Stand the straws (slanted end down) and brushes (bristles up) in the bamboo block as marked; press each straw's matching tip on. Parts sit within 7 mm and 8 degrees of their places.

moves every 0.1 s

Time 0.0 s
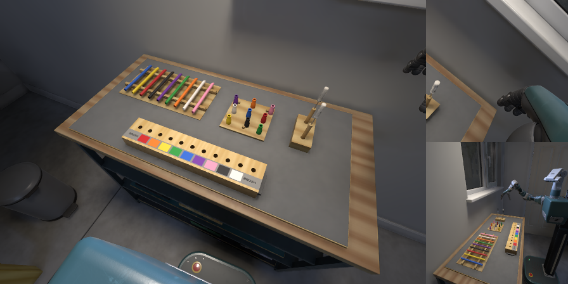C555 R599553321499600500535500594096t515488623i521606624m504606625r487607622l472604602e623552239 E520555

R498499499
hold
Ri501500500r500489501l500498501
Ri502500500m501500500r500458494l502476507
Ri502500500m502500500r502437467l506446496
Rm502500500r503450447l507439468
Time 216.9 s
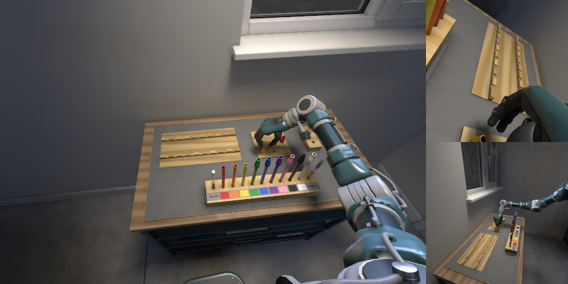C553 R556651369498600501402498520023t515528624i524566625m506566625r490540566l478540559e589601286 E490552

R499505498
R499511498
R499515498
R499515499
R500513499
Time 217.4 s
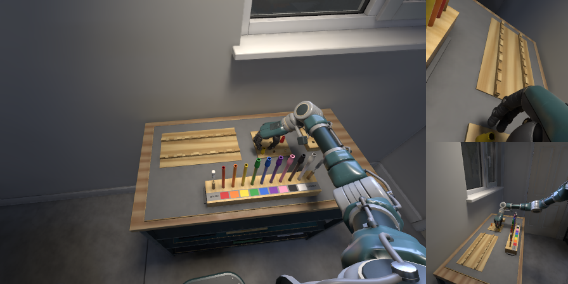C553 R555658369498600501402498520023t515528624i524566625m506566625r490540566l478540559e587602286 E490552

R499510498
R499505498
hold
hold
Rt500503500i500497500m500498500
Rt500505500i500495500m500496500
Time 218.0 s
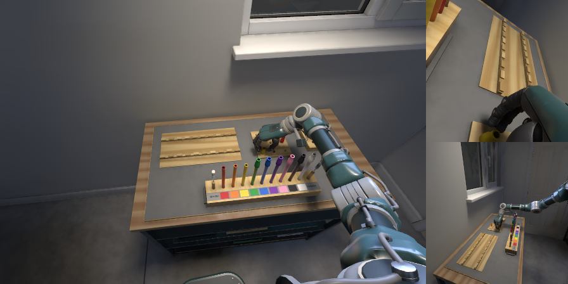C553 R556660369498600501402498520020t515529624i524564625m506565625r490540566l478540559e586603286 E490552

Rt500505500i500495500
Rt500505500i500495500m500496500
Rt500505500i500495500m500496500
Rt500504500i500495500m500496500
Rt500505500i500494500m500496500
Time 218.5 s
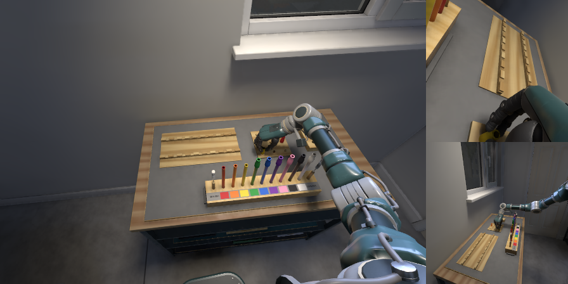C553 R556660369498600501402498520008t515536625i524557626m506559625r490540566l478540559e586603286 E490552

Rt500500499i500499500m500495501
Rt500503499i499498499m500499500
Rt501508497i499496498m500498498r500500499
Rt501511497i499495498r500500497l501500497
Rm500497498
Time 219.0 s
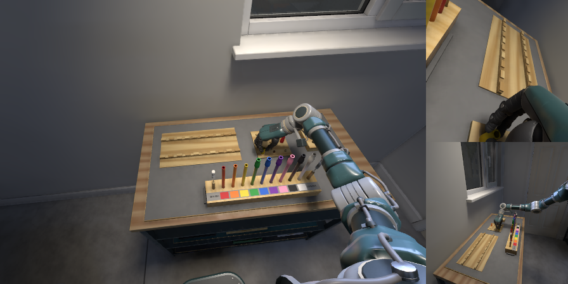C553 R556660369498600501402498520005t515537624i524556625m507558625r490540564l479540558e586603286 E490552

Rr500500497
Rr500500497l500500498
Rm499496498l500500498
Rr500500497l500500498
Ri499495498r500500497l500501498
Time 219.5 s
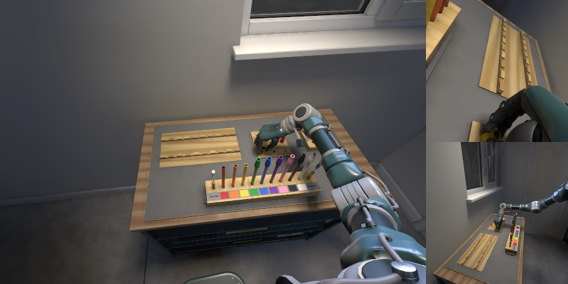C553 R556660369498600501402498520004t515538624i524556625m506558625r490540560l479540554e586603286 E490552

R499498499t502509497l500501498
R499489499m500496498r500501498l500501498
R498477497m500495498l500501498
R493464490500501500500t501509497i498495498r500501499
R488458483500502500500r499501499l500501499
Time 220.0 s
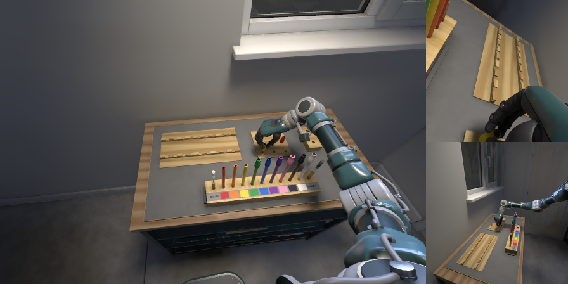C553 R554649366498600502402498521004t515538624i524556625m506558625r490541557l478541551e590601284 E490552

R482456477500503501500t501510497i498494498
R478457474500504501500r500501499
R476458472499504501500r500502499
R476459471499504501500m500494498
R475462469499504501500
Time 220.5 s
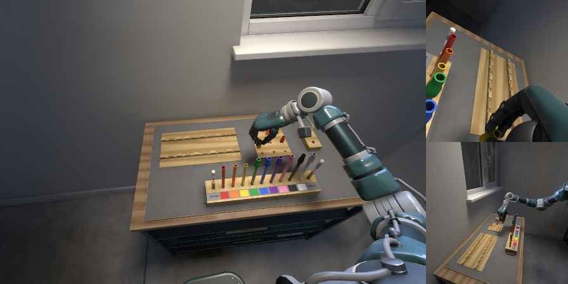C553 R543626353496600501404496527004t515538624i524556625m506558625r490543556l478542551e599599276 E490552

R474465467499505501500
R475469463499505501500
R476473460499504501500
R480480460499503501500
R484487465499503501500
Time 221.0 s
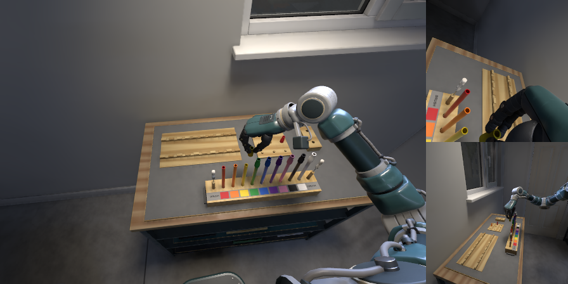C553 R531612333495600501406495534004t515538624i524555625m506558625r490543556l478542551e605597270 E490552

R489496475499502501500
R492503484
R496504492
R498502497
hold
hold
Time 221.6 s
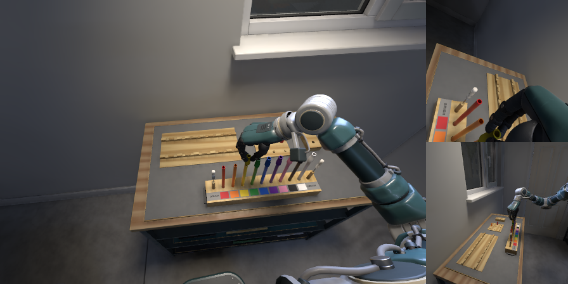C553 R528613327494600500407494536004t515538624i524555625m506558625r490543556l478542551e606597266 E490552

hold
hold
hold
R498500499t500510497m500494497
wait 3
R500502497504501502500t500507498i499496499m500496498
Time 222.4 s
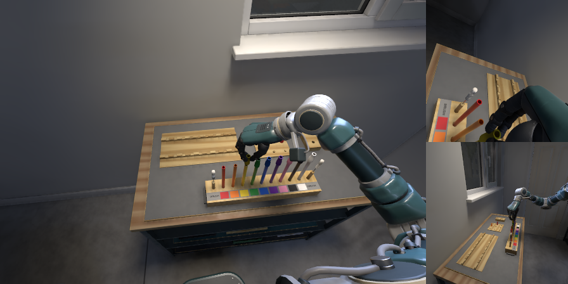C553 R528613327494600500407494536004t515538624i524555625m506558625r490543556l478542551e606597267 E490552

R501504495507501504500
R503506493510500505500
R503506494512500506500e505507467
R502506495511500505500
R501505496508500504500
